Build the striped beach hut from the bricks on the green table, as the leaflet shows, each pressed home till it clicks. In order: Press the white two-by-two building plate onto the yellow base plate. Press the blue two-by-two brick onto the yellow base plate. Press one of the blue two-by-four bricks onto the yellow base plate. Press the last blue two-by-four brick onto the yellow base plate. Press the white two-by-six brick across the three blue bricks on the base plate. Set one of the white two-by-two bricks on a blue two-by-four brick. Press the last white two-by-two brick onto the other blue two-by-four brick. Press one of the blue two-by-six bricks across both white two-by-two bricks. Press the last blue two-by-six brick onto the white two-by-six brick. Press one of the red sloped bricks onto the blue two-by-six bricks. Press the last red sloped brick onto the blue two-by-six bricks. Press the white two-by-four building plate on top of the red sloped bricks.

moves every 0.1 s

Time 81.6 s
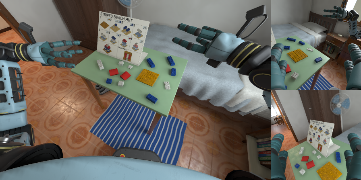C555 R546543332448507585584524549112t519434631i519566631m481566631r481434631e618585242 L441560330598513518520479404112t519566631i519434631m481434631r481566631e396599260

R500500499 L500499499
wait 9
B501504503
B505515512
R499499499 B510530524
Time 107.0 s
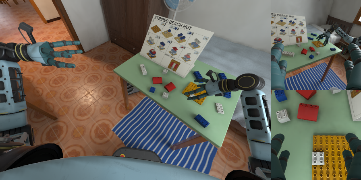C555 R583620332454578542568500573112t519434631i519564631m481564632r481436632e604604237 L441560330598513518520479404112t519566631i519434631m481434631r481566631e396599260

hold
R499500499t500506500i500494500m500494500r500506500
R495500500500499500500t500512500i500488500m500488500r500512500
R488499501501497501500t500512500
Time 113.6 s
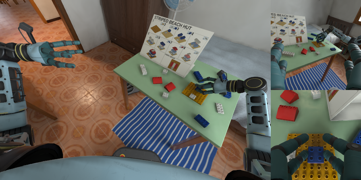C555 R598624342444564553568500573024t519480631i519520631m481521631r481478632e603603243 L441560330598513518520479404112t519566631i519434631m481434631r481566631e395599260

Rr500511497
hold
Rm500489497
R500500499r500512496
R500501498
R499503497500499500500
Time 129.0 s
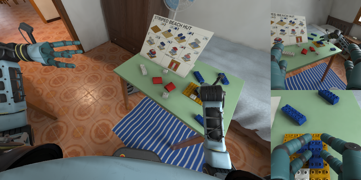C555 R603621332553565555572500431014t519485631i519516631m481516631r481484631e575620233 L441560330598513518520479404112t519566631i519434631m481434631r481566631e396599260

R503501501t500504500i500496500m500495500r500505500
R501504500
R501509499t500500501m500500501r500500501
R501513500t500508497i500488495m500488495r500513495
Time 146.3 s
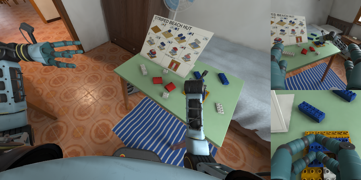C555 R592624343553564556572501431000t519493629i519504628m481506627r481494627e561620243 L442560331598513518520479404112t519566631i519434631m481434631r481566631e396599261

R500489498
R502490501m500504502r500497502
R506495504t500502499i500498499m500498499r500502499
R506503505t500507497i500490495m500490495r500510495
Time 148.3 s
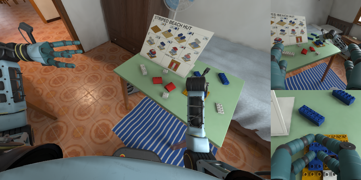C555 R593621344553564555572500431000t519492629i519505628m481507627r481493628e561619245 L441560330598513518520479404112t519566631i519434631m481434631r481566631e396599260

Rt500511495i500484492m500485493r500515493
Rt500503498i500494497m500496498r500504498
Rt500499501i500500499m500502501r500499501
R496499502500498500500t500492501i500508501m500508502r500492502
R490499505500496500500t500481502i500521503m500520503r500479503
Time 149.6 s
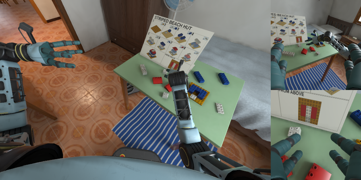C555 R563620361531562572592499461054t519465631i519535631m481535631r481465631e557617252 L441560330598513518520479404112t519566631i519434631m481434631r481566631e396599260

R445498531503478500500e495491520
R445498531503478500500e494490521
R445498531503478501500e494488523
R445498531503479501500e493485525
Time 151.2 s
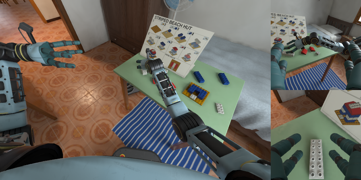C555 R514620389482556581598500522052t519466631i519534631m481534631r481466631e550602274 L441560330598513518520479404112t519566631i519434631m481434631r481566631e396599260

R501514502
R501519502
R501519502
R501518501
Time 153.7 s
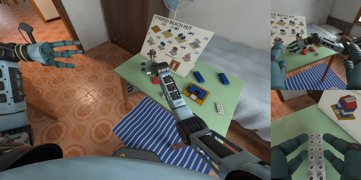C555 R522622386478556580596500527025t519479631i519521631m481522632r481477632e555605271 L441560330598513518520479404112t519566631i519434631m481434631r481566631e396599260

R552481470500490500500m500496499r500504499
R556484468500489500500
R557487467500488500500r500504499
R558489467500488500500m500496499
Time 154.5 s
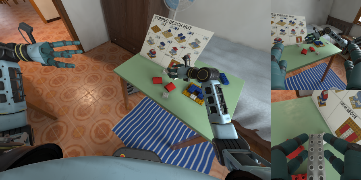C555 R560614364458556572586500551025t519479631i519521631m481522632r481478631e587610254 L441560330598513518520479404112t519566631i519434631m481434631r481566631e396599260

R560498466500488500500
R559500466500488500500r500506498
R559502467500488500500m500494498
R558504467499488500500
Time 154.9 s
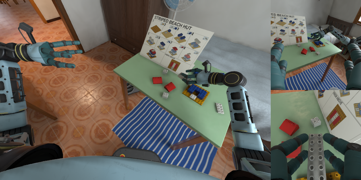C555 R579614353448555565578499563025t519479631i519521631m481522631r481478631e598607245 L441560330598513518520479404112t519566631i519434631m481434631r481566631e396599260

R557506468499489500500
R551509471500490500500
R542511475500492500500m500494498
R530512482500494500500r500506498
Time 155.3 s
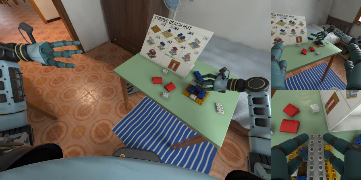C555 R596618343441555559570499571025t519479631i519521631m481522631r481478631e604603240 L441560330598513518520479404112t519566631i519434631m481434631r481566631e395599260

R518510489m500493498r500507498
R509507495
Rr500507499
hold
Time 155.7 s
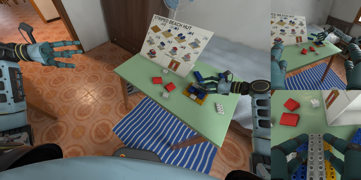C555 R599620341440556557569500572025t519479631i519521631m481522631r481478631e605602239 L441560330598513518520479404112t519566631i519434631m481434631r481566631e395599260

hold
hold
R499500499500499500500r500508498
R498501499m500492499
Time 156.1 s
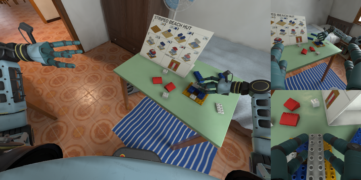C555 R599620341440556557569500573025t519479631i519521631m481522631r481478631e605602239 L441560330598513518520479404112t519566631i519434631m481434631r481566631e395599260

R497501499
R497501499
R498501498m500492498
R499502499
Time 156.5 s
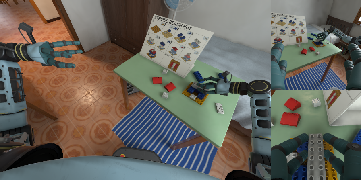C555 R598621341439556557568500573025t519479631i519521631m481522632r481478631e605603239 L441560330598513518520479404112t519566631i519434631m481434631r481566631e395599260

R500502499
R500503499r500509497
R500503499m500491497
hold
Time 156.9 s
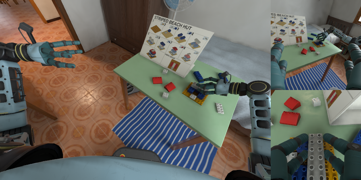C555 R598622341439556557568500573025t519479631i519521631m481522632r481478631e605603239 L441560330598513518520479404112t519566631i519434631m481434631r481566631e396599260

R500502499
Rm500491497
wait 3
R501501499500501500500
Rm500490497
R501502499500502500500
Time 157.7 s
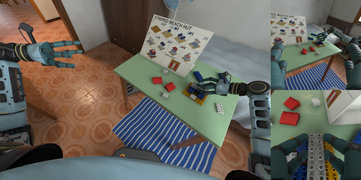C555 R598622341440556557569500572025t519479631i519521631m481522631r481478631e605603239 L441560330598513518520479404112t519566631i519434631m481434631r481566631e396599260

Rr500510498
R501501499
hold
Rm500490497r500510497
hold
Rt500494500i500506500m500496498r500504498
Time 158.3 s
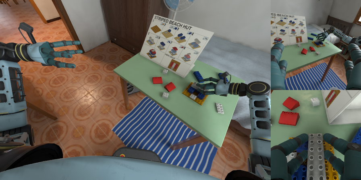C555 R599622341441556558570500572025t519479631i519521631m481521631r481478631e605603239 L441560330598513518520479404112t519566631i519434631m481434631r481566631e396599260

Rt500491500i500509500m500500498r500500498
Rm500501498r500499498
Rm500502499r500498499
Rm500503500r500497500
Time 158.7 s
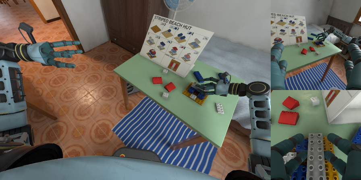C555 R599622341441556558570500572042t519470631i519529631m481523629r481476630e604603238 L441560330598513518520479404112t519566631i519434631m481434631r481566631e395599260

Rm500505501r500496500
Rm500505502r500495501
Rm500504501
hold
hold
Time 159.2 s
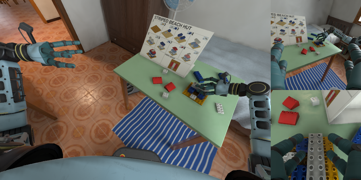C555 R599622341441556558570500572043t519470631i519530631m481529631r481471631e604603238 L441560330598513518520479404112t519566631i519434631m481434631r481566631e395599260

R500493499m500501500
R500486499
R500481499
R500481499
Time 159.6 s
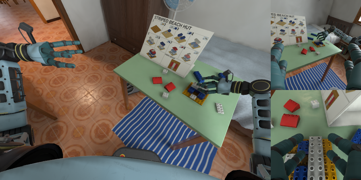C555 R599618341441556558570500572043t519470631i519530631m481529631r481471631e605603239 L441560330598513518520479404112t519566631i519434631m481434631r481566631e395599260

R500487499
hold
hold
hold
R499499499498500498500t500506500i500494500m500495500r500505500
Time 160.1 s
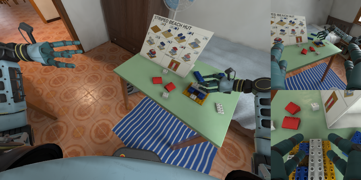C555 R599616341441556558570500572043t519470631i519530631m481529631r481471631e606602239 L441560330598513518520479404112t519566631i519434631m481434631r481566631e395599260

R499499500496500496500t500512500i500488500m500488500r500511500
R499499500493499493500t500512500i500487500r500511500
R500500501491499491500t500512500i500487500m500488500r500511500
R500500501491499491500t500505500i500495499m500492500r500508500
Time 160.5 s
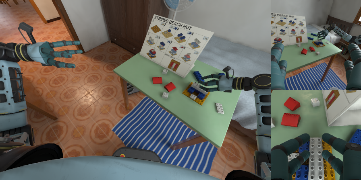C555 R598616341443562555569500572021t519482631i519519631m481519631r481480631e608600241 L441560330598513518520479404112t519566631i519434631m481434631r481566631e395599260

R500500500492500493500t500506498i500490496m500491497r500509497
R500504499t500504500i500495500m500496500r500503500
R500508499498500498500t500502500i500498500m500498500r500502500
R498515500t500508497i500488495m500487495r500512495
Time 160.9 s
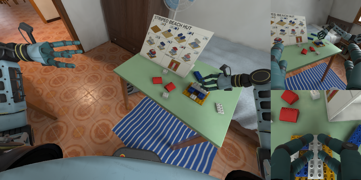C555 R599617342449570549569501572006t519489630i519510630m481511630r481488630e609598243 L441560330598513518520479404112t519566631i519434631m481434631r481566631e396599260

R497518501t500501500i500500501m500499501r500502501
R498516502t500504499i500495498m500495498r500505499
R498517503t500499501i500501501m500499500r500499501
R497517502t500502499i500496499m500496499r500502500
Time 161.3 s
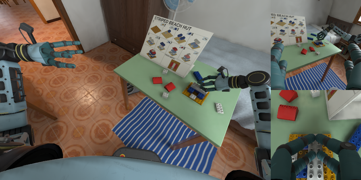C555 R599620343449571550569499572000t519492630i519507629m481508629r481493628e609598244 L441560331598512518520479404112t519566631i519434631m481434631r481566631e396599261

R496514499i500497499r500501500
hold
R497512499t500499500i500501500m500500502r500496502
R499502499
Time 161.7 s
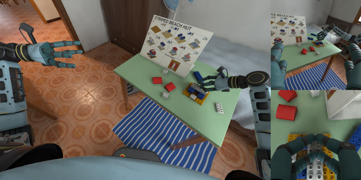C555 R599620343450571550570499572000t519492629i519506629m481508628r481495628e609598243 L441560331598513518520479404112t519566631i519434631m481434631r481566631e396599261

R500493498
R500488497t500502499i500497498m500497500r500499500
R500486497t500503499m500496499
R500489497t500504499i500495498m500495498r500504498
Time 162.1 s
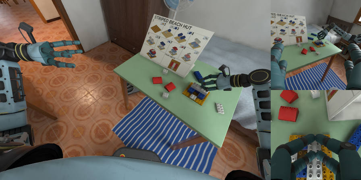C555 R598617341449571549569500572000t519492629i519506628m481507629r481493629e609597242 L441560330598513518520479404112t519566631i519434631m481434631r481566631e395599260

Rt500504499i500495498m500495498r500505498
Rt500497502i500503502m500503502r500497502
Rt500499501i500500501m500500501r500500501
Rt500497501i500504502m500504502r500497502
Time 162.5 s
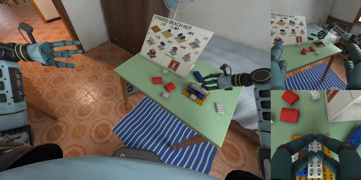C555 R598616341449571549569500572000t519491630i519507630m481508630r481492629e609597243 L441560330598513518520479404112t519566631i519434631m481434631r481566631e395599260

Rt500492501i500510502m500509502r500492502
R497498499500502500500t500480500i500521501m500521501r500480501
R493497498500504500500t500477500i500524500m500524500r500476500
R486495497501509500500r500481500
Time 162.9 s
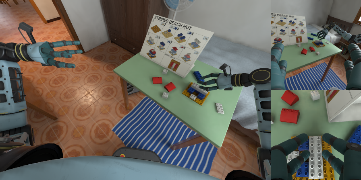C555 R598616341450571550570501571033t519474631i519524631m481524631r481476631e609598242 L441560330598513518520479404112t519566631i519434631m481434631r481566631e395599260

R480493495501513500500
R473492494501517501500i500505500m500504500r500496500
R469491493501520501500
R466492493502521502500
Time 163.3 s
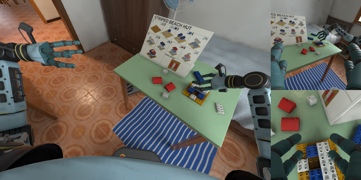C555 R590613340460570559582500557051t519466631i519534631m481534631r481466631e607601236 L441560330598513518520479404112t519566631i519434631m481434631r481566631e395599260

R465493492502521501500
R465495492502521501500
R465497492502522501500
R465499493502522501500
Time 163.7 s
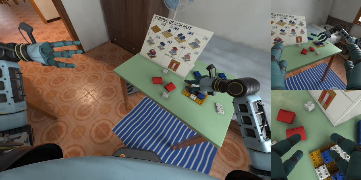C555 R580612338474569567593500537052t519466631i519534631m481534631r481466631e603606231 L441560330598513518520479404112t519566631i519434631m481434631r481566631e396599260

R465500493502522501500
R465502492502522500500
R465503492502522500500
R466505492502522500500
